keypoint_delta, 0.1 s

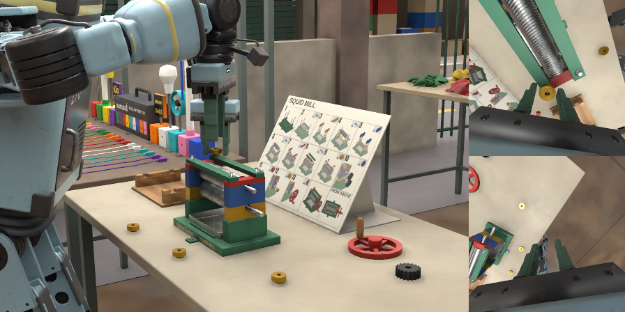R -37 229 1165, -1 100 0, -25 0 -97, 30. L -52 362 1622, -1 100 0, -97 -1 24, 38. Base. Camera 544, 0 23 97, 100 2 0

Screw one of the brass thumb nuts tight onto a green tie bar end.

R500500500 L500500500534500491466500508
